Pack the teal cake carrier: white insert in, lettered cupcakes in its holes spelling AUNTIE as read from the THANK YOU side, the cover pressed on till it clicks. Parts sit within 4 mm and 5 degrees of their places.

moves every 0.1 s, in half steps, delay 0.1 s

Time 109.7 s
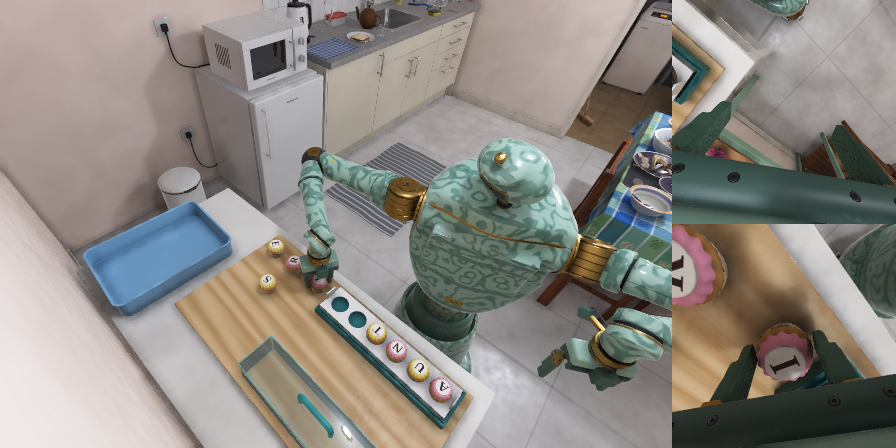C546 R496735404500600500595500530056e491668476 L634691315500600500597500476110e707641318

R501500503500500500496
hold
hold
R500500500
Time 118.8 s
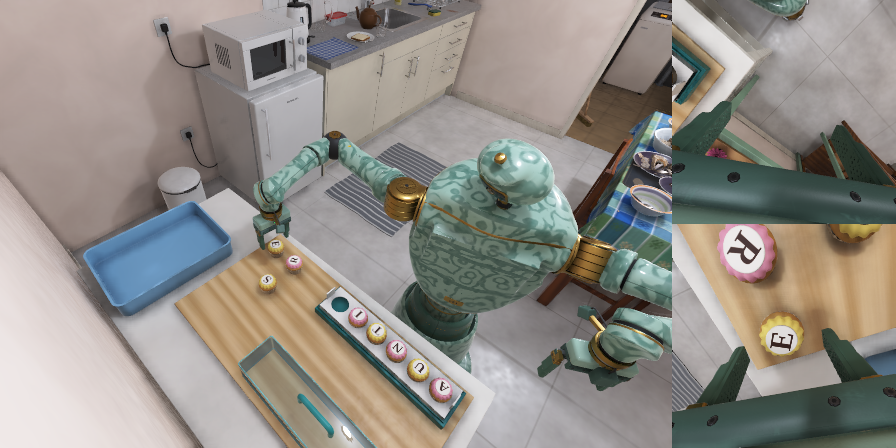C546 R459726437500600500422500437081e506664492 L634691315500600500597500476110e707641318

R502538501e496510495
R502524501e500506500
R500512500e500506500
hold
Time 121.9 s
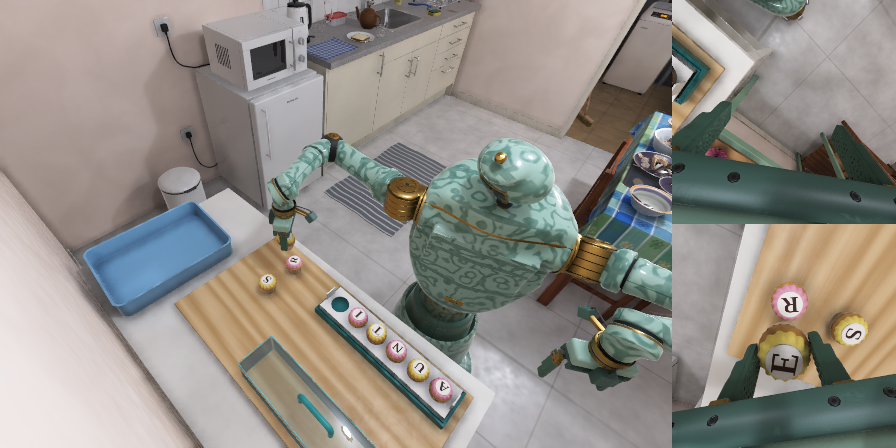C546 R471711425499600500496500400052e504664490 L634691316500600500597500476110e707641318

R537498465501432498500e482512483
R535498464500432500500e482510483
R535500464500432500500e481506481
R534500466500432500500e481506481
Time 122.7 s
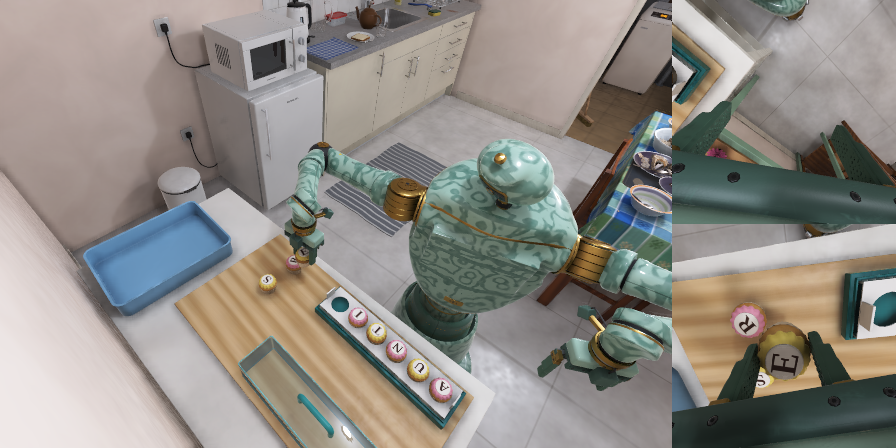C546 R487711409499600501586501449052e494668480 L634691316500600500597500476110e707641318

R535500464500432500500e475502471
R534498466498432499500e476502464
R536498467501432498500
R537500465500432500500
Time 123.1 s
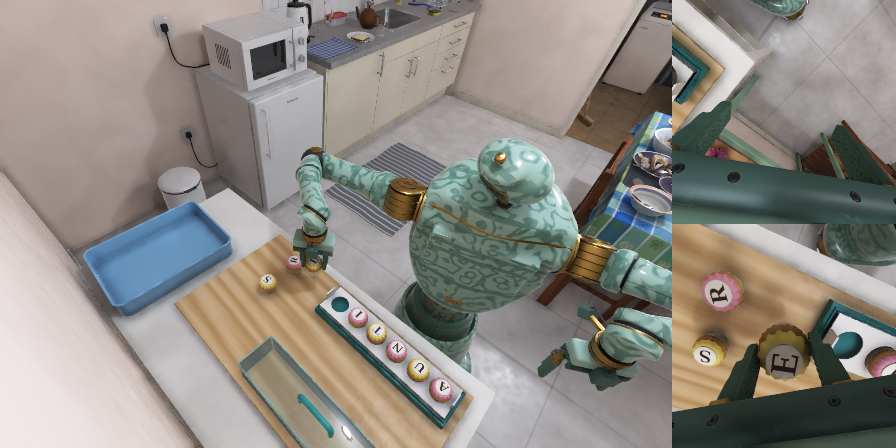C546 R494711403500600500600500492052e490668475 L634691315500600500597500476110e707641318

R537500465500432500500
R534498466500432500500
R534498466498432499500
R535498464498432499500
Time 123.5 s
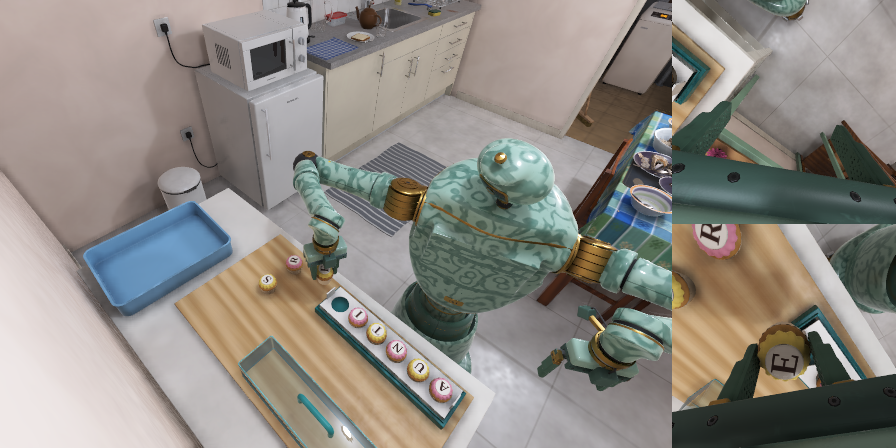C546 R501711395500600501591500541052e485666466 L634691315500600500597500476110e707641318

R535500464500432500500
R537502465500432500500
R536508467500434500500
R529526472498444499500
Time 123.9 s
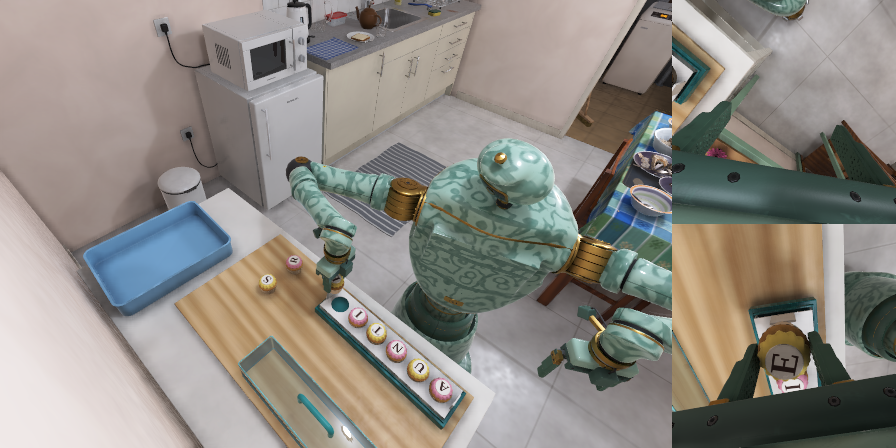C546 R510712387500600501555499584052e480663452 L634691315500600500597500476110e707641318

R521544477498456499500
R513546489497476501500
R504536497
R501520503500500500500
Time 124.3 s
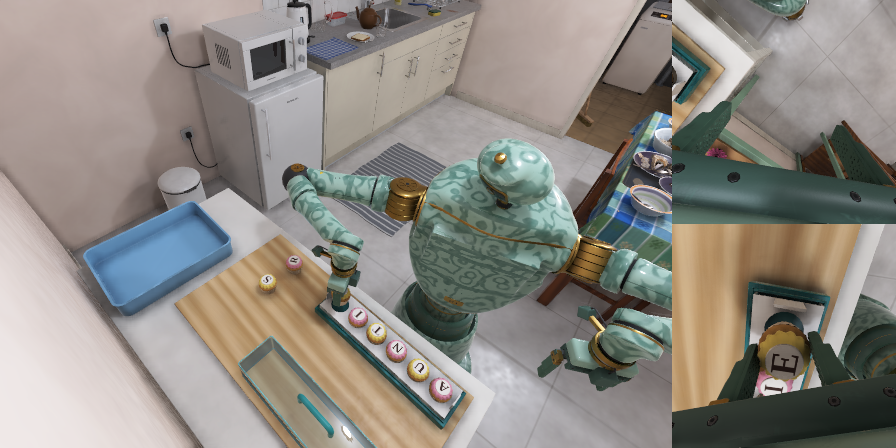C546 R513720384500600500536500593052e478665447 L634691315500600500597500476110e707641318

R499506502
hold
hold
hold
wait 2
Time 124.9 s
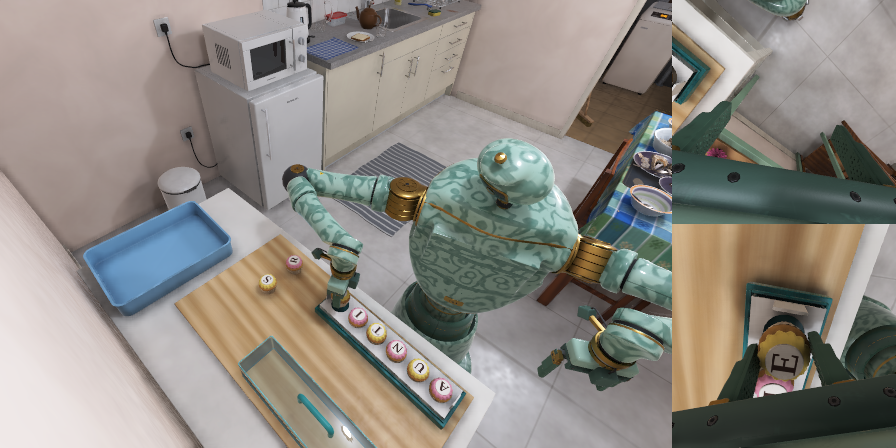C546 R512722384500600501536499593052e478665448 L634691315500600500597500476110e707641318

R502498501
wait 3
R503508499
R503518499497502501500
R501526498
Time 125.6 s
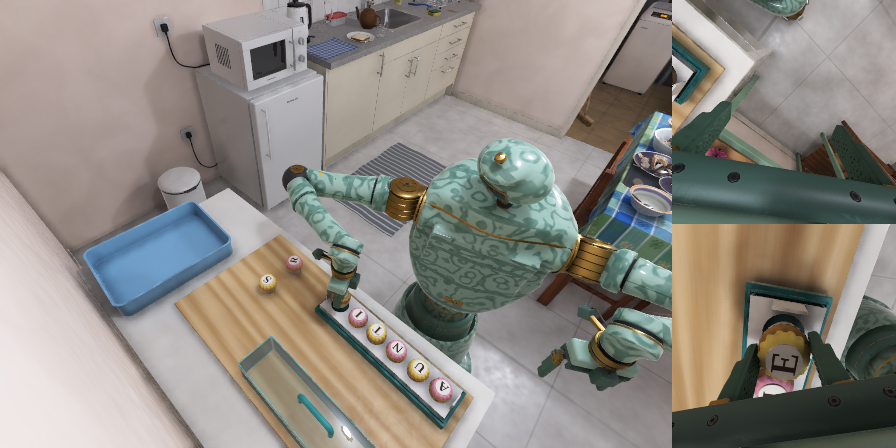C546 R513723384500600500536500593052e478665447 L634691315500600500597500476110e707641318

R500526500
R500524500
R500518500
R500510500
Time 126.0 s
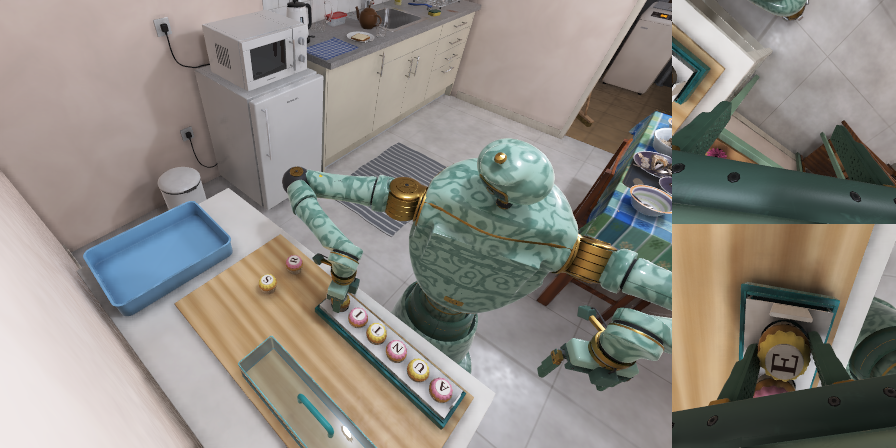C546 R513729383500600500537500593052e478667447 L634691315500600500597500476110e707641318

hold
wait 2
R502498501500500500520
hold
hold
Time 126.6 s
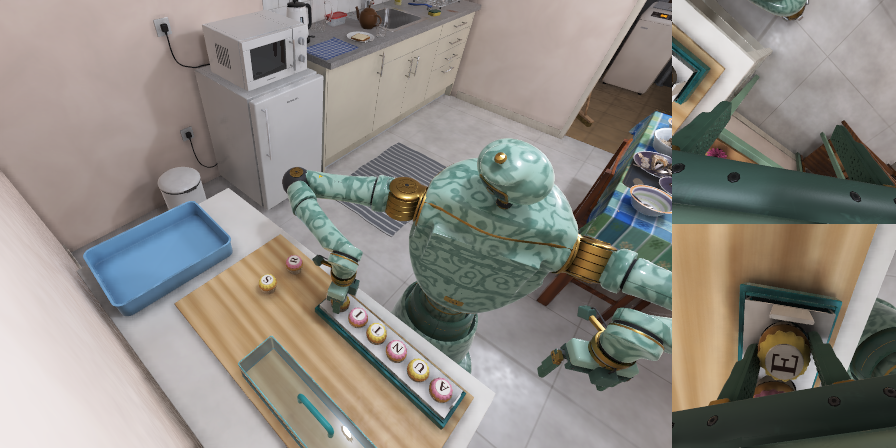C546 R513729383500600500537500593069e478667447 L634691315500600500597500476110e707641318

hold
R499490502
R499472502e501486498
R501446498501500498500
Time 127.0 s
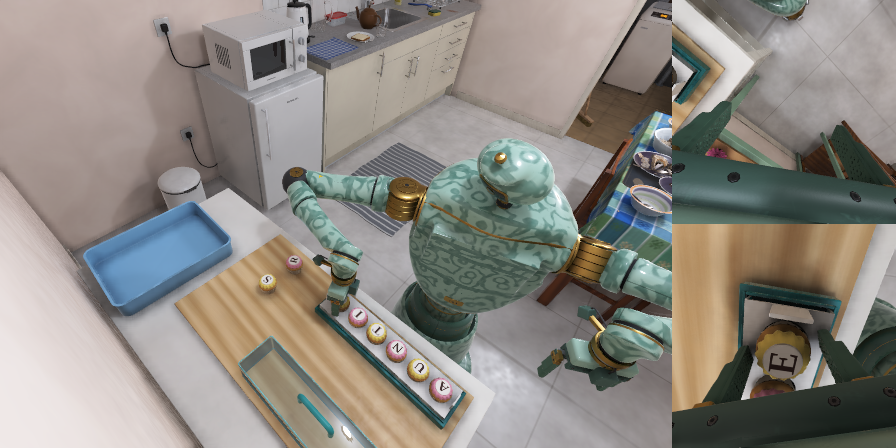C546 R513729383500600500537501593072e478667447 L634691315500600500597500476110e707641318

R502420496
R497410476501504498497
R489412441502508501500
R481432405502514501500
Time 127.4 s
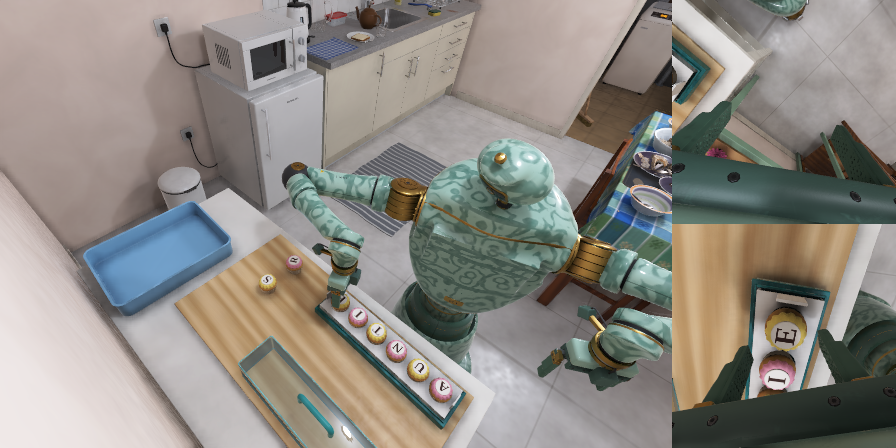C546 R512714381500600500538500592069e478662445 L634691316500600500597500476110e707641318

R477464383500518500500
R476488373500518500495
R473498369500518500500
R474502368498520499497e522488389
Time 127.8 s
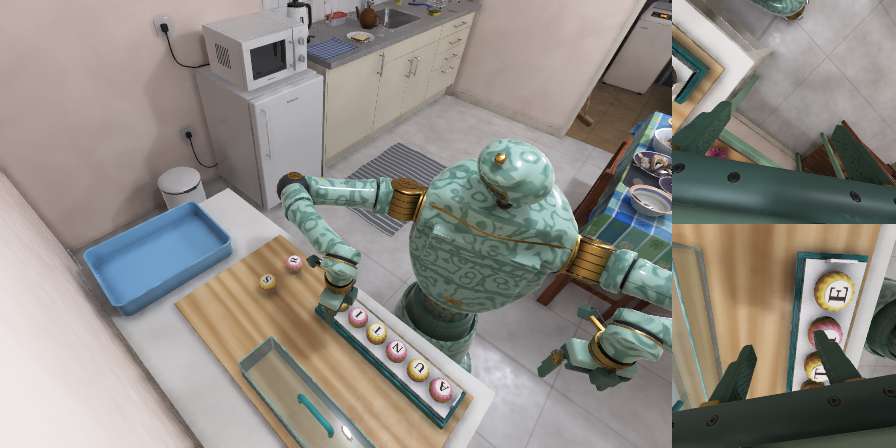C546 R508705359500600501548499588064e477656424 L634691315500600500597500476110e707641318

R474502368497520501500
R473500369497520501497
R475500370497520501500
R476502380497518501500
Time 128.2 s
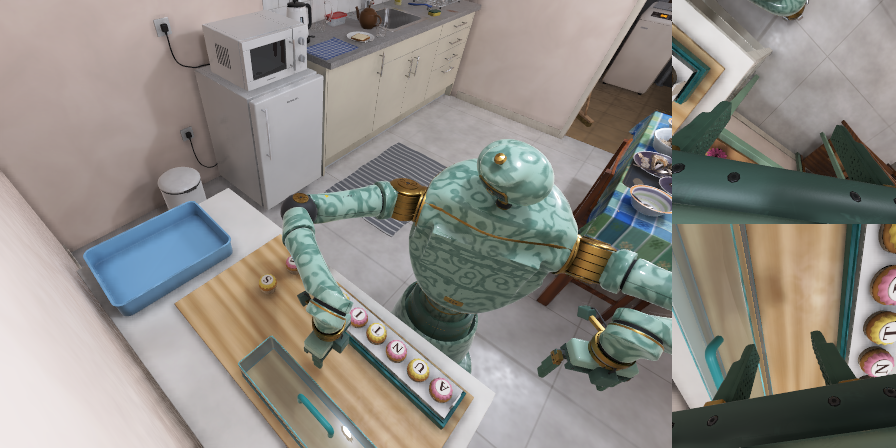C546 R502705331501600502560498580058e484654400 L634691315500600500597500476110e707641318

R481502396496514503500
R486502422496512503497
R489502444497508501500
R492502468497504501500
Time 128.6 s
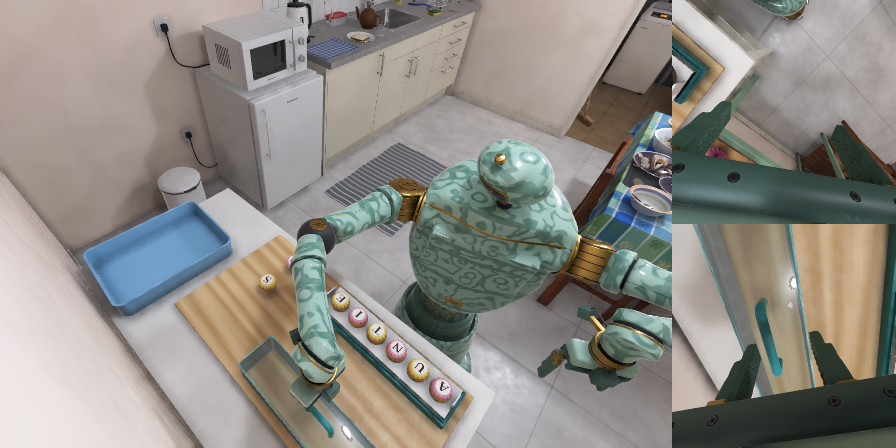C546 R498705309501600501569499573055e495655381 L634691315500600500597500476110e707641318

R498502487
hold
hold
R500500500
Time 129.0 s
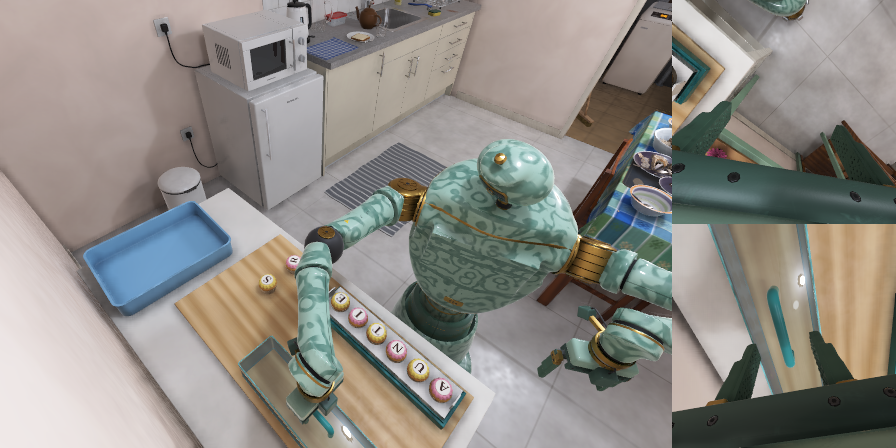C546 R497705305500600500570500571055e498656377 L634691315500600500597500476110e707641318

R500508500500502500500
R500524500
R500542500
R500554500
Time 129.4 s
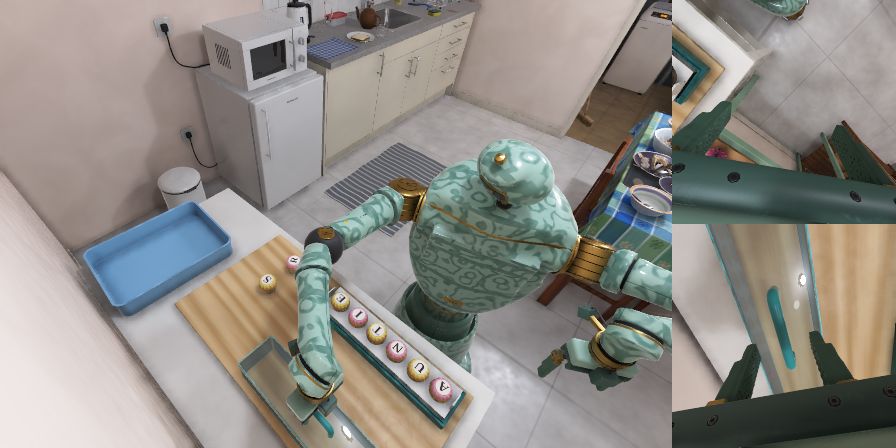C546 R497709305500600500571500571055e498658377 L634691315500600500597500476110e707641318

R500552500
R500542500499500502500
R500526500
hold
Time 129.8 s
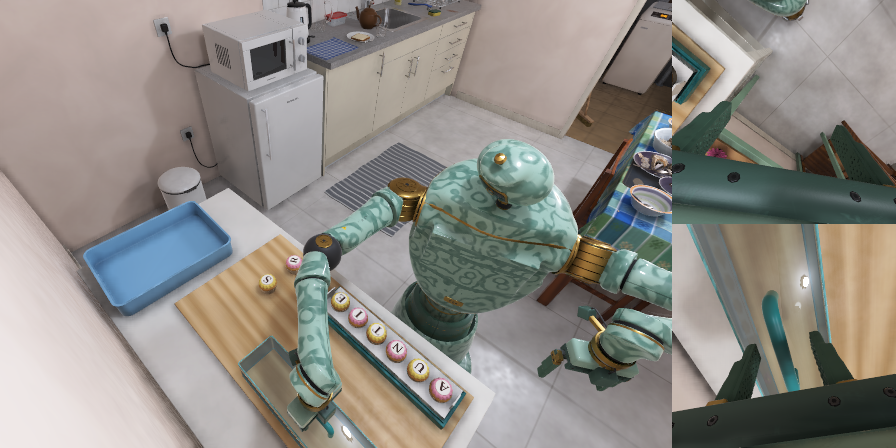C546 R497718304500600500571500571055e498663377 L634691315500600500597500476110e707641318

R499502502
hold
hold
R502498501500500500460
R502498501500500500460
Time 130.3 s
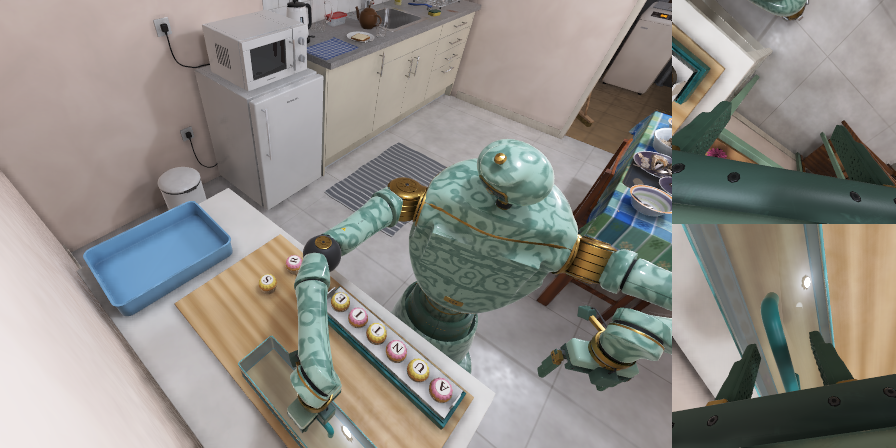C546 R496720304500600500571500571055e498664377 L634691315500600500597500476110e707641318

R502498501500500500460
R500500500500500500474
hold
hold
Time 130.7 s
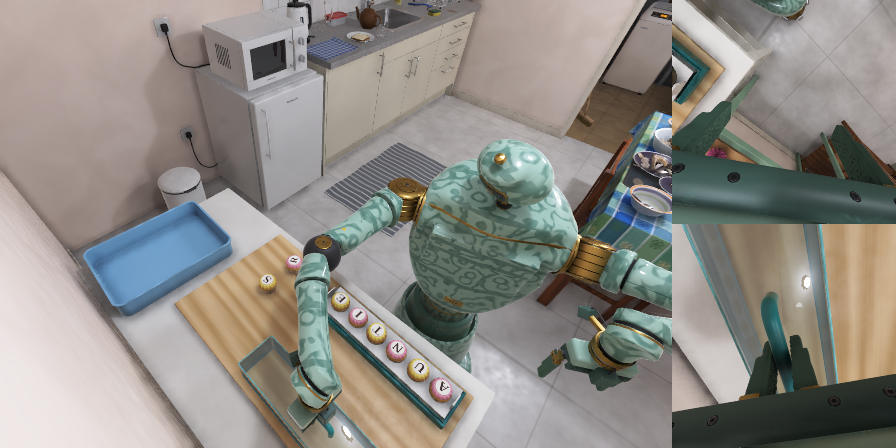C546 R497720304500600500570500571014e498664377 L634691315500600500597500476110e707641318

R503490504
R505474507
R513450514
R524430522501500498500e490454518
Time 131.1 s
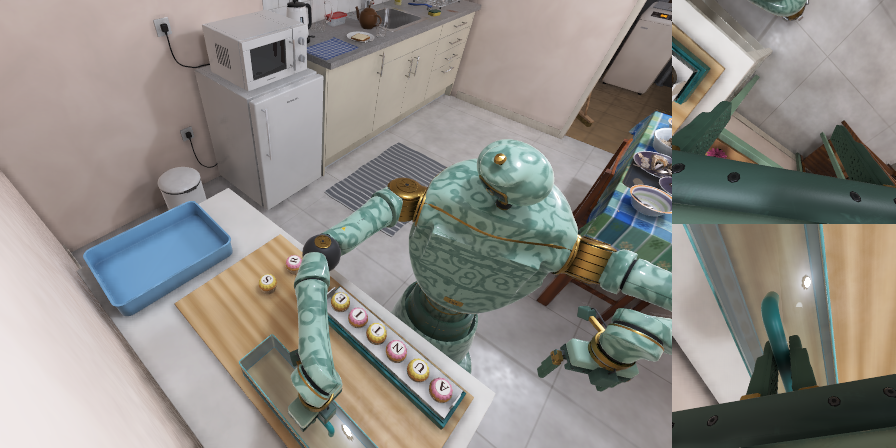C546 R497718305500600500571500571014e497663378 L634691315500600500597500476110e707641318

R540424540
R561428560
R577440576
R586450585
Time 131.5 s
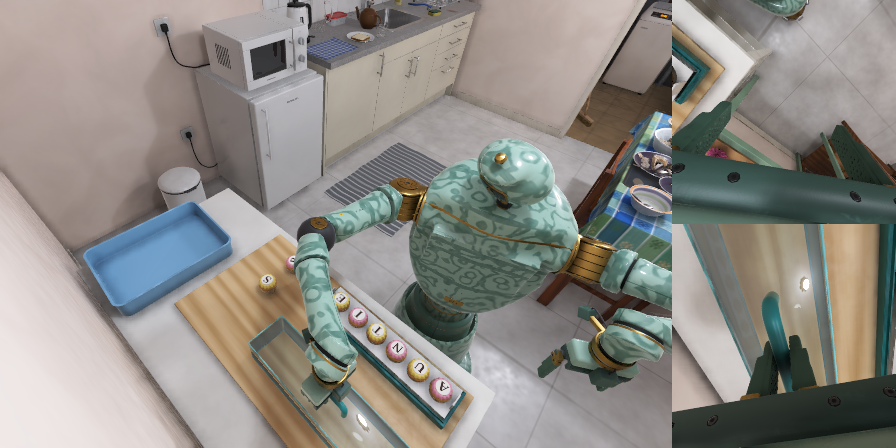C546 R505704313500600500571500571014e493653384 L634691315500600500597500476110e707641318

R589464587
R590478590
R590488590
R592494591
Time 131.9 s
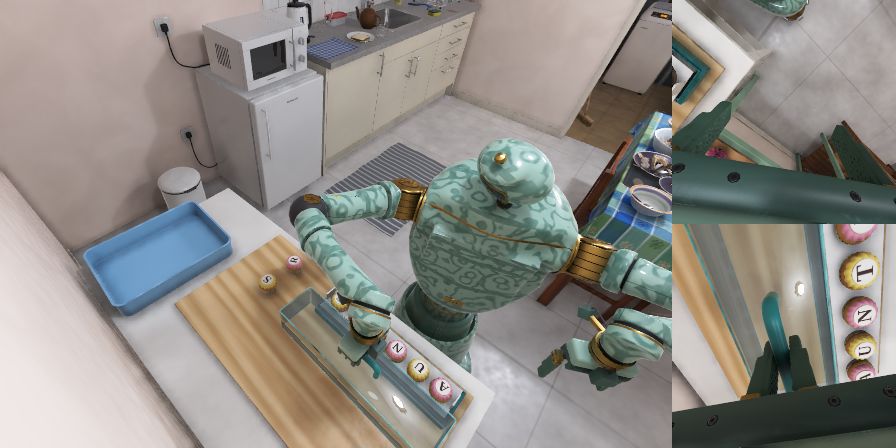C546 R523696331499600500571501570014e488645394 L634691315500600500597500476110e707641318

R584496584
R572496573
R553502554
R531512531
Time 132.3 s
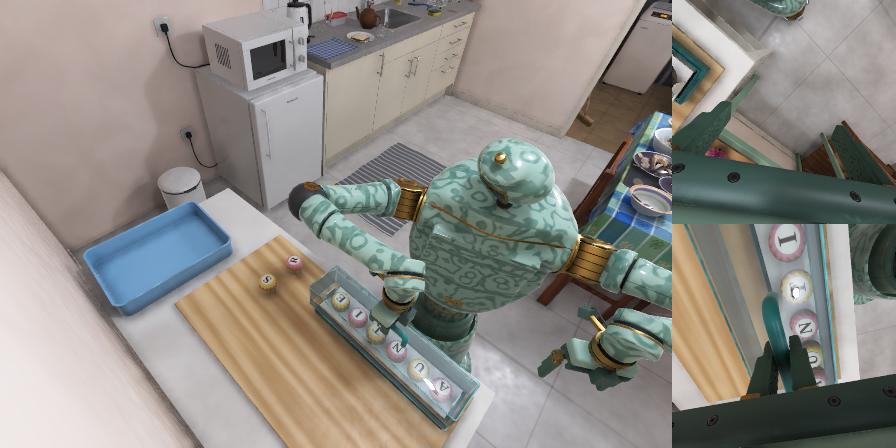C546 R540696348499600500571500570014e488641398 L634691315500600500597500477110e707641318

R516512513
R506506506
hold
hold
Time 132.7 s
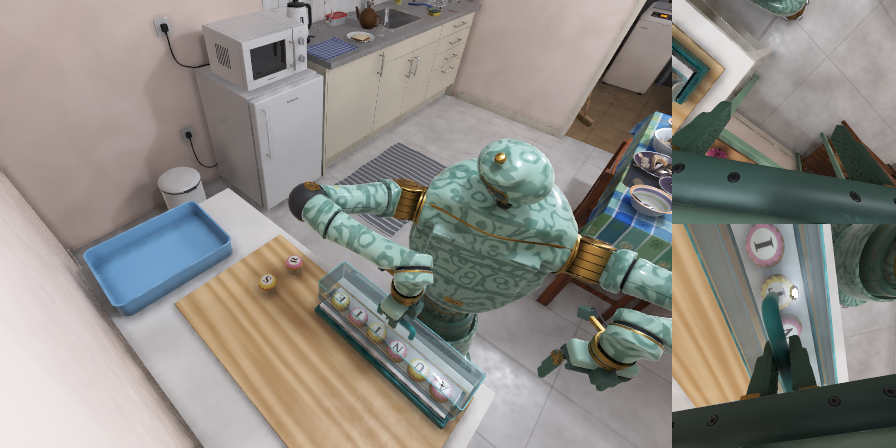C546 R544698352500600501571500571014e488641398 L634691315500600500597500476110e707641318

hold
R498510504
R495526504499498502500
R495538504
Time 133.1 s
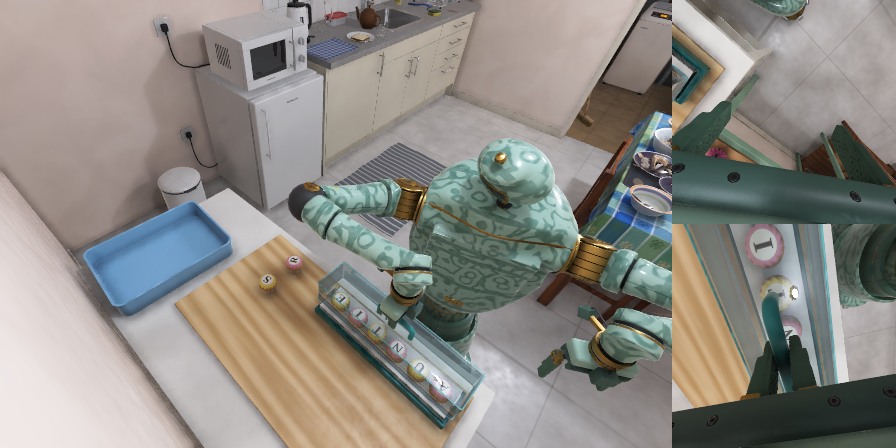C546 R544701353500600500570500571014e488643398 L634691315500600500597500476110e707641318

R497540501
R500536500
R501526503
R501512503
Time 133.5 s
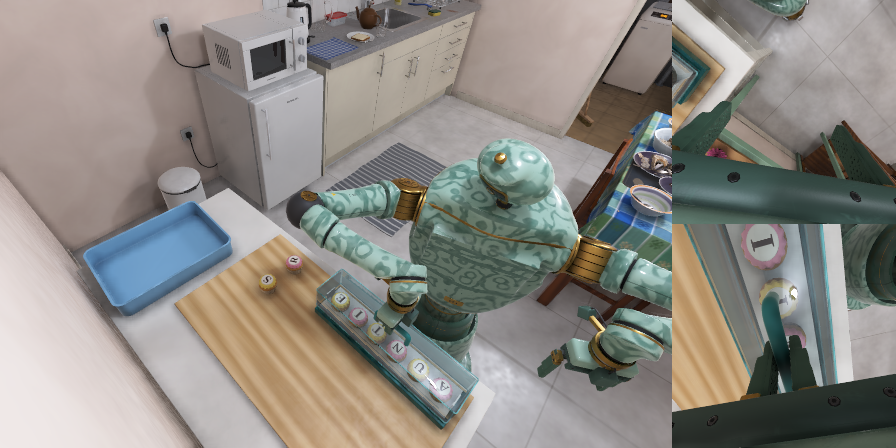C546 R543709352499600500570500571014e487647397 L634691315500600500597500476110e707641318

hold
R500498500
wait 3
R502502501
R502508501
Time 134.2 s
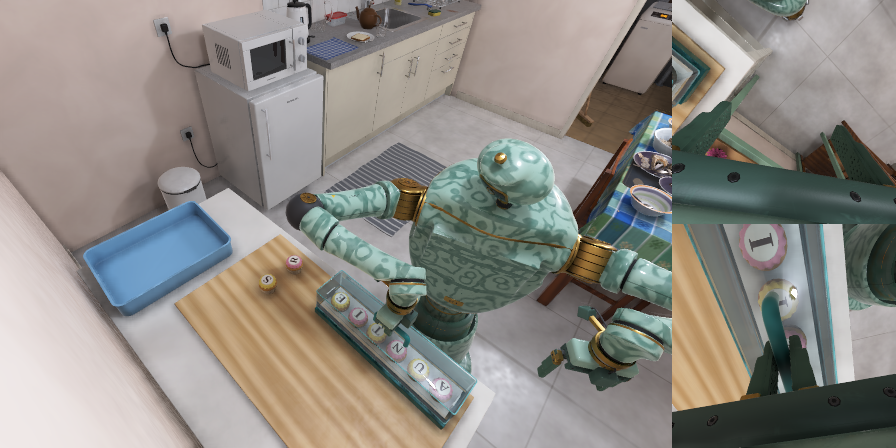C546 R543710353499600500570500571014e487648397 L634691315500600500597500476110e707641318

R501512503
R501514503
R499516502
R502516501
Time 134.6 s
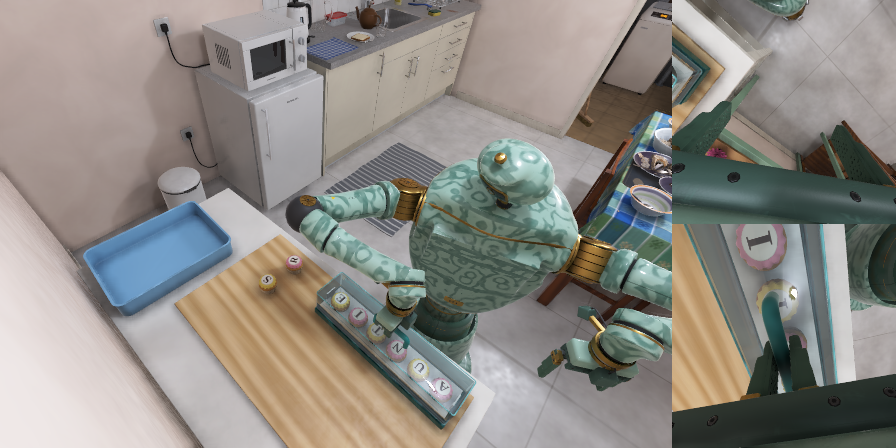C546 R544713353499600500570500571014e486650396 L634691315500600500597500476110e707641318

R502520501
R499526502
R501526503503500499500
R501522503
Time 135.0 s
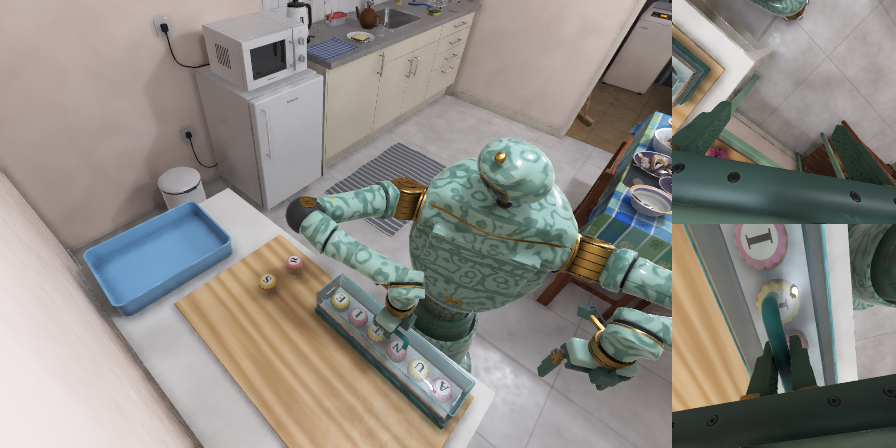C546 R543714353499600499570501571014e486651396 L634691316500600500597500476110e707641318

R501518503
R501514503
R501504503
R501494503
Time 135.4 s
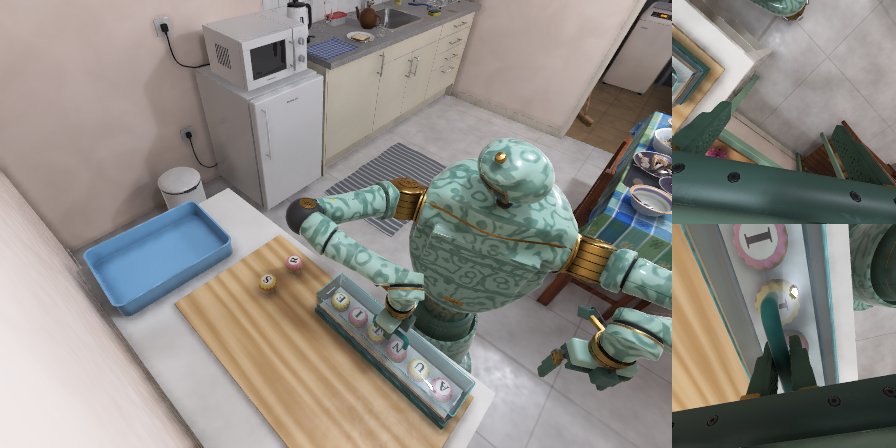C546 R544715353499600500570501571014e486651396 L635691316500600500597500476110e707641318

R501484503
R501476503
R502478501
hold
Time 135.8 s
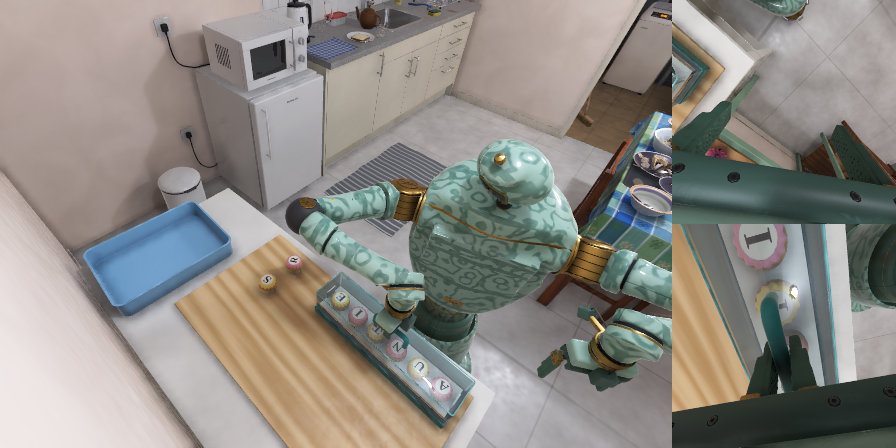C546 R543713353499600501570500571014e487650396 L634691315500600500597500476110e707641318

hold
hold
hold
R502494501
R502498501
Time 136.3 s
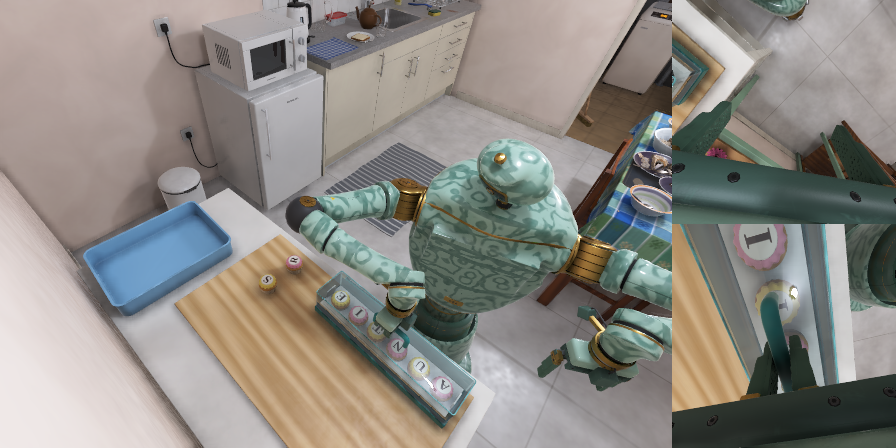C546 R544713353499600501570500571014e487649396 L634691315500600500597500476110e707641318

R501502503
R501502503
hold
hold
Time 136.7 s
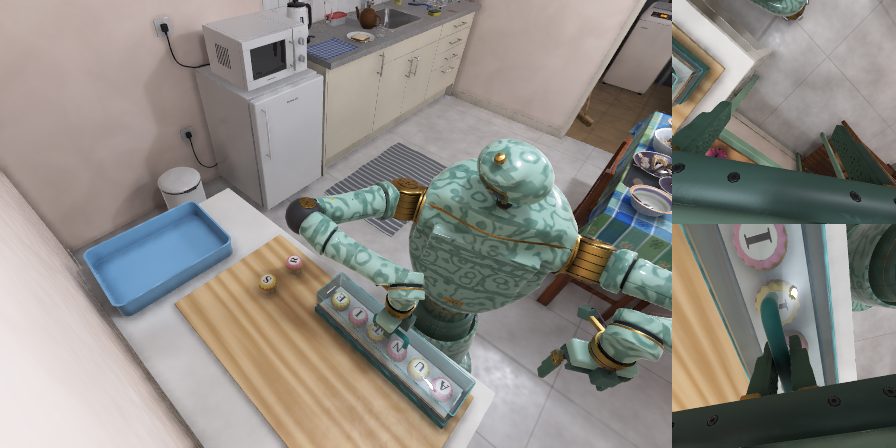C546 R544714353499600501570500571014e486651396 L634691315500600500597500476110e707641318

R502486501
hold
hold
hold
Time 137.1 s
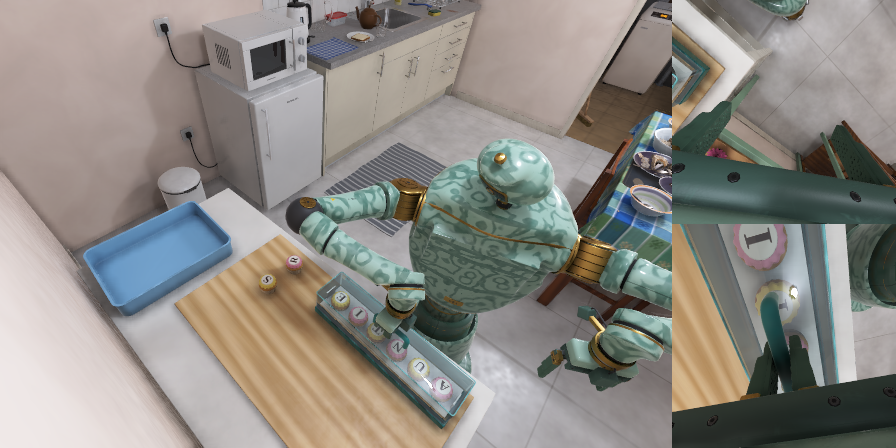C546 R544714353499600501570500571014e487650396 L634691315500600500597500476110e707641318

hold
R499500502500500500537
hold
R501496503
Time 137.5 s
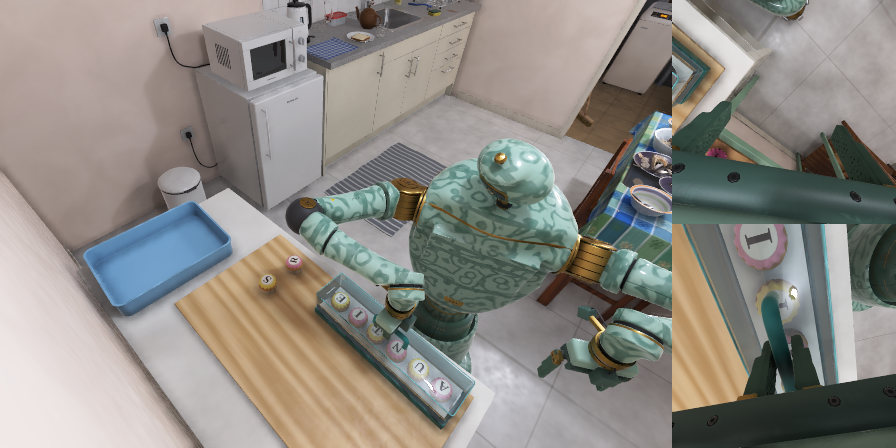C546 R544714353500600501570500571049e486650396 L634691315500600500597500476110e707641318

hold
R502498501
R502482501
R500458500498500499500
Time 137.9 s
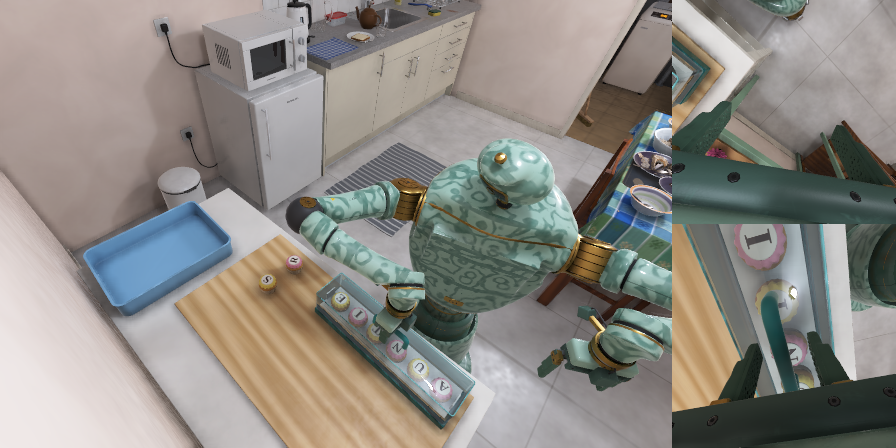C546 R544713353499600501570500571051e486650396 L634691315500600500597500476110e707641318

R499430502
R495412502498500499520
R477412497
R460424494500500500526
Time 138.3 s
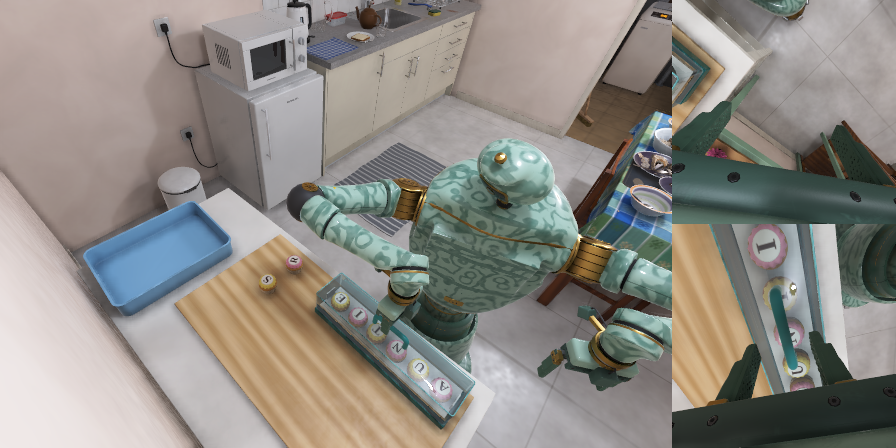C546 R543698353500600499570501571069e487642399 L634691315500600500597500476110e707641318

R458446493
R471466495
R486484497
R496494500
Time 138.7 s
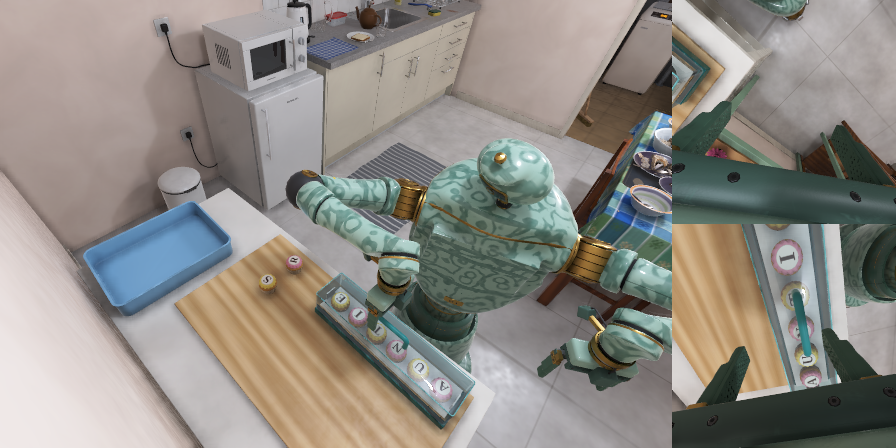C546 R535688351500600499570500571080e486637405 L634691315500600500597500476110e707641318

hold
hold
hold
hold
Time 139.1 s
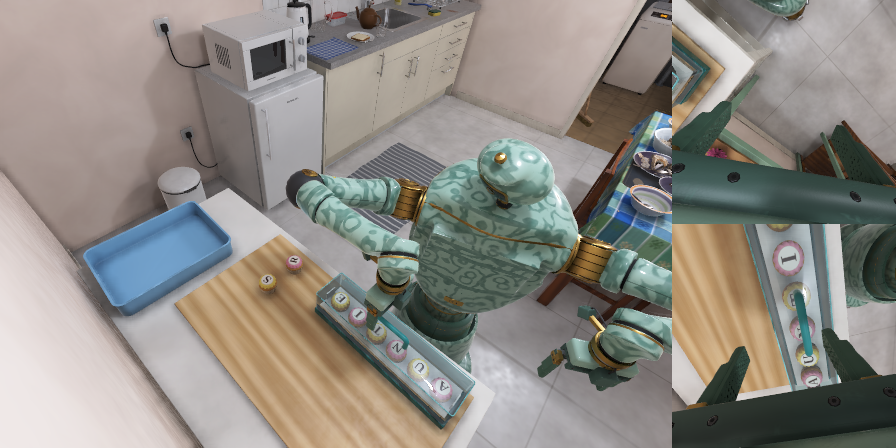C546 R535688351500600499570500571080e486637405 L634691315500600500597500476110e707641318

hold
hold
hold
hold
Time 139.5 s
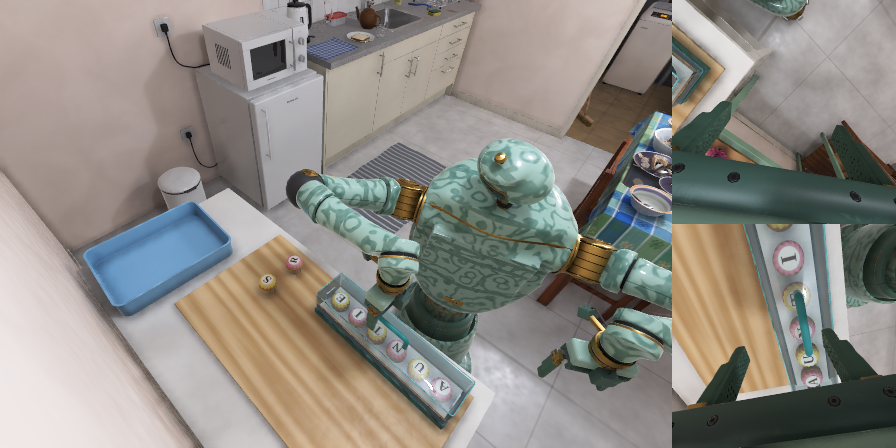C546 R535688351500600499570500571080e486637405 L634691315500600500597500476110e707641318

done
